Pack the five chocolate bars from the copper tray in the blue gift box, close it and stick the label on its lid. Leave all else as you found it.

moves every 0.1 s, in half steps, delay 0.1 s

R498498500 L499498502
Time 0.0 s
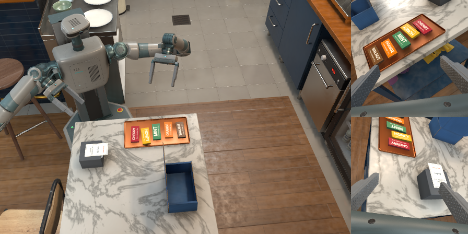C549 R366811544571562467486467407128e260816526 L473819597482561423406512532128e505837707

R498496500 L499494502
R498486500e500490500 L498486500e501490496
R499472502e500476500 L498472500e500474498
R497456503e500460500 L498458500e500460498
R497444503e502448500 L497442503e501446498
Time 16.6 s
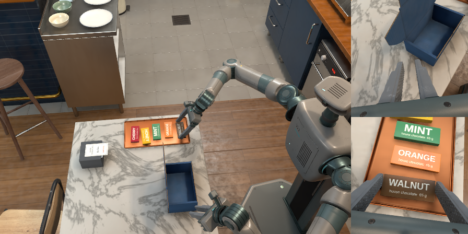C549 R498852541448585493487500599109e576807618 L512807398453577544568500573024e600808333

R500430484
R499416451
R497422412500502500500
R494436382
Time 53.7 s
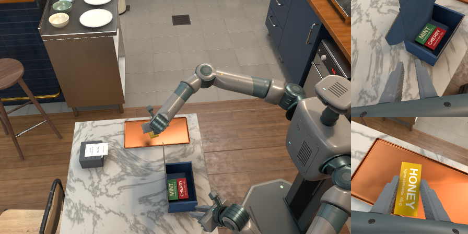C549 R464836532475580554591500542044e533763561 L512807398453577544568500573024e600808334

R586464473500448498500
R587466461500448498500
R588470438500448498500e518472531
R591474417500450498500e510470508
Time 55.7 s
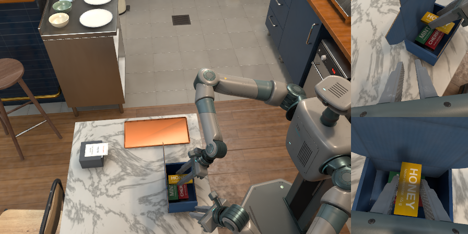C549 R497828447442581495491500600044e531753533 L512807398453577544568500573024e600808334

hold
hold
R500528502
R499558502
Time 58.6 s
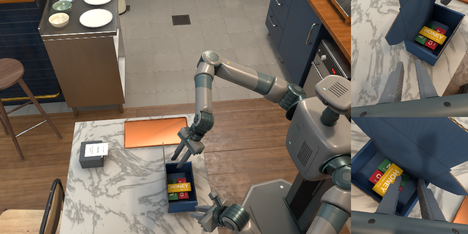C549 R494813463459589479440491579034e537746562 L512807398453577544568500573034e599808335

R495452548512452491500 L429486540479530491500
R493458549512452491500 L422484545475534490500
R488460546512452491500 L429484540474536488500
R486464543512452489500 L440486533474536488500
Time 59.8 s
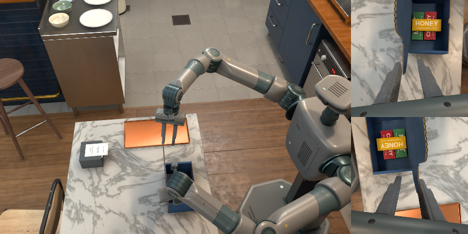C549 R484801479495597478400496509034e537748562 L489803410492596526597502522034e567770368

R471506509509466494500 L485492506482524494500
hold
L501496498496504499500
hold
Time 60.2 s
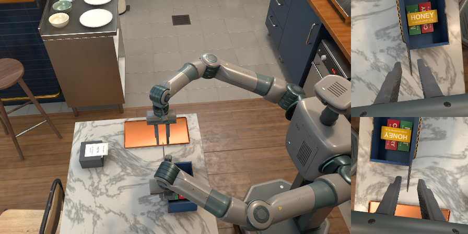C549 R479802481502598482400500491034e535749556 L486802411498598518600500509034e564764376

hold
hold
hold
hold
R503498497
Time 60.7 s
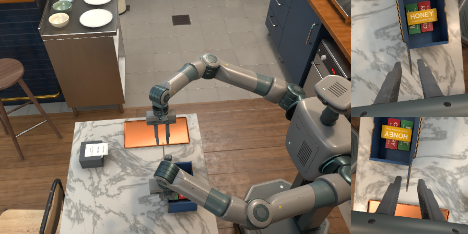C549 R479802481502598482400500491034e535749556 L486802411498598517600500509034e564764376

hold
hold
R504528493 L503528505
R505556488 L503558512
R507570486 L503570512
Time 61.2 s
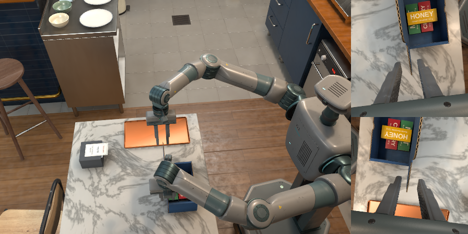C549 R479804480502598482400500491034e534751556 L486804411498598517600500509034e564767376

R504560489 L500562510
R504538493 L502538508
hold
hold
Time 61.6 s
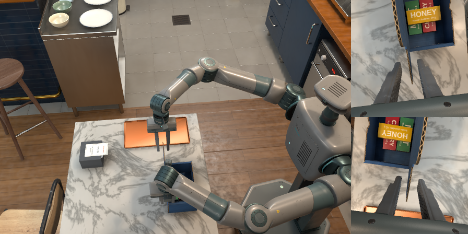C549 R479814478502598482400500491034e533755556 L485813413498598517600500509034e564772374

R504500499500500500466 L504500501500500500466
L504500499
R501498498
hold
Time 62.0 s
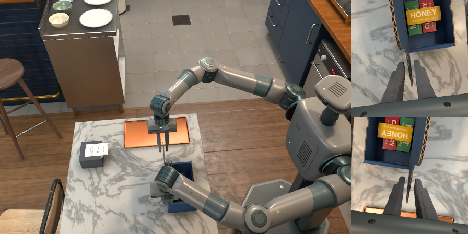C549 R480814478502598482400500491002e533755556 L486814413498598517600500509002e564772375

R504498499500504502500 L504498499500498500500
R508498498500516502500 L508498500500486500500
R512498499500532500500 L513498501500470500500
R514498499500542500500 L515498503500458500500
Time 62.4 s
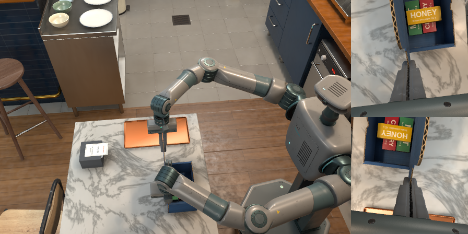C549 R480814478501598482400500495002e533755557 L486814413498598517599500513002e565772373

R516498498500548500500 L517498504500452500500
R516498496500550500500 L517498504500450500500
R518498496500550500500 L516498506500450500500
R517498494500552500500 L516498506500450500500
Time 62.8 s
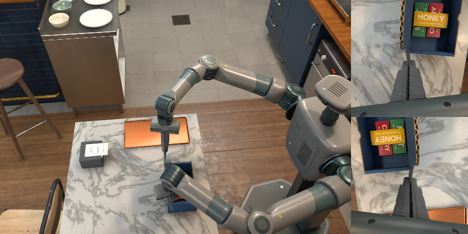C549 R482814478496598483402500521002e535753560 L488814414493598516592500538002e567774368

R517498494500550500500e503482497 L516498508500450500500
R517496492500550500500 L514498509500448500500
R517496492500550500500 L514498509501448498500
R514496490500552500500 L513498511501450498500
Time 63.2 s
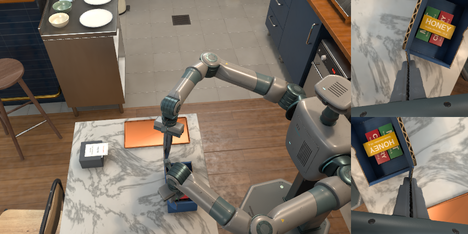C549 R484814477491598484412500547002e536750561 L490814415488598513578501563002e568775366

R514496490500550500500 L513498511500450498500
R514496488500550500500 L513498511500450500500e497512505
R514496488500550500500 L513498511500450500500
R514498488500550502500e499484480 L513500513500450502500
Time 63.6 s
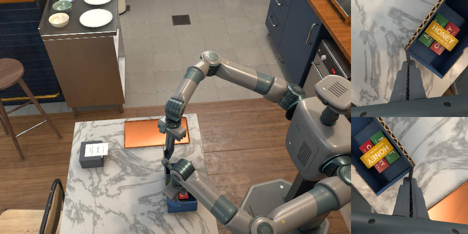C549 R486814476487598487428500570002e536748559 L492814417485598510558500582002e568776365

R516498488499550504500e500480482 L513500513501450504500
R518498488499550506500e502476483 L514500515501450506500
R518500488498550509500 L514502515500452510500
R518500488496550511500 L514502515500452510500
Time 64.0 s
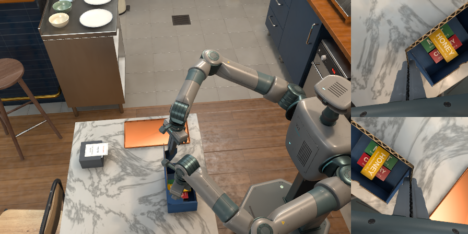C549 R488814474482598491451499587002e537744557 L493814419481598505533501594002e569777365

R516502488496548511500 L514504515503452512500
R515502486495548512500 L514504515503452512500
R515502486495546512500 L514504515503452514500e500506498
R518504488494542516500 L515506513504458518500e507498486
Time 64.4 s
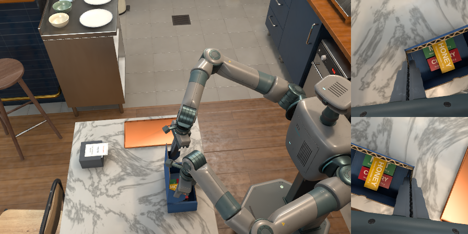C549 R490815472474596495476499597002e537741555 L495815421473596500506502600002e569779364

R520506491493534522500 L517508512504466524500e514502474
R524512496493522532500 L522514507502478533500
R529516499493512541500 L528518506500488541500
R532522503495504547500 L530524503497496546500
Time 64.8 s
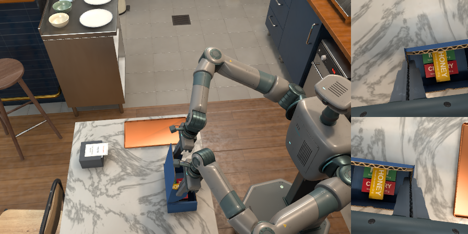C549 R493817471459591497493500600002e538739555 L498816423460591496488500599002e572780358

R532524503495502547500 L532526503495500548500
R530526503497500546500e491512481 L529528501495500548500
R527528502497500546500e485520471 L529530501495500547500
R525530502497500546500e480532460 L527532502497500548500
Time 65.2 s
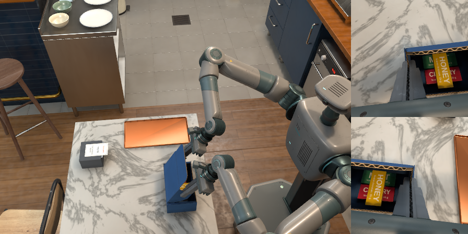C549 R497821471436576495494501600002e537740554 L502821423436577493488499599002e578788351

R523530501496502542522e476542452 L523532503497500546500
R516520500495502532500e481536461 L517522502498500533500
R512510499
hold
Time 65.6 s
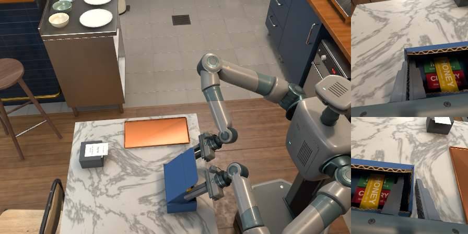C549 R500825471420560493494502600024e534745548 L505825424420559492488498599002e581796348

R509496502 L504500501
R531478509497500497500
R553460516494498493520
R553458524484498483500e523474571
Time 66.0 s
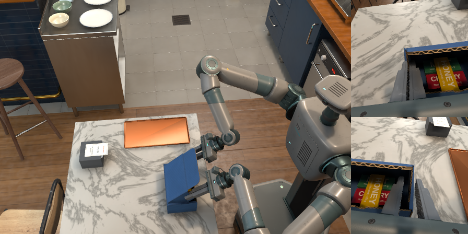C549 R503824472420559493494503600026e535744549 L505826424419559492488498599002e581796348

R538468532474498475500e530488608
R519480537466498469500
R510488541463496466500
R505488540463496466500
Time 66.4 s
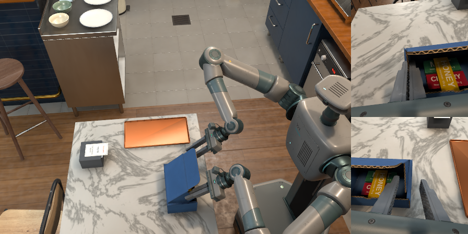C549 R508819477428567483494518598044e540743568 L505825424420559492488498599002e581796348

R505488540463496466500
R506486535463496466500e561532627
R506484532461496466500
R503480522461496466500
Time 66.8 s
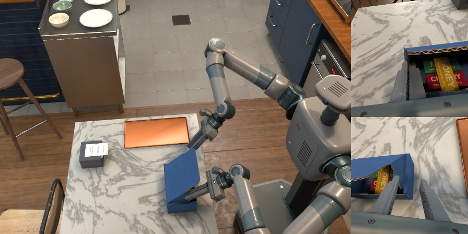C549 R509818483442575467498538592044e550749590 L505826424420559492488498599002e581796348

R501478514461498466500
R501478506461498464500
R504482499461496464500
R505484495461496466500
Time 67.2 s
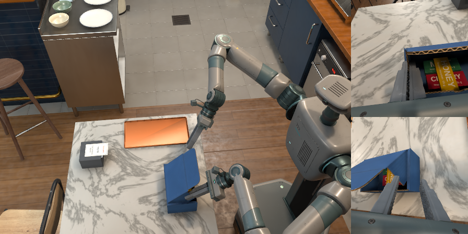C549 R509815485458576450506557582044e558754602 L505826424420559492488498599002e581796348

R506486492461496466500
R506484492463498466500
R506484492463498466500
R506484490463496466500
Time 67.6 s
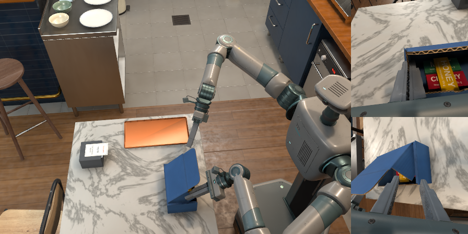C549 R510813484473570434517571568044e561761608 L505826424420559492488498599002e581796348

R504484491461496466500
R504482491461496466500
R504480491461498466500
R504480491461498466500
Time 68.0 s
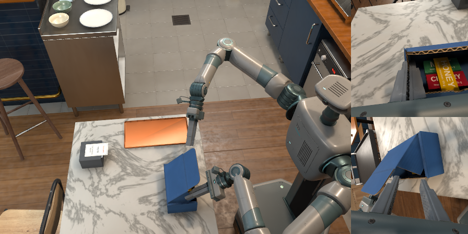C549 R510811483487558420530579553044e563769611 L505825424420559492488498599002e581796348

R505480488461498466500
R504480489461496466500
R504478489461496466500
R502478489461496466500
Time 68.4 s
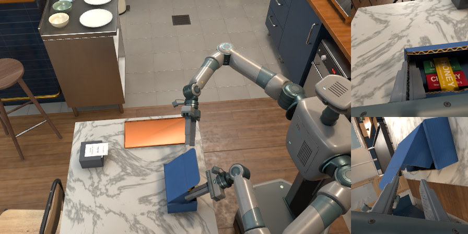C549 R511808482498542409545582536044e563778611 L505825424420559492488498599002e581796348

R502476489461498464500
R502476489463498464500
R502476489463498464500
R502476489461496466500e490552484
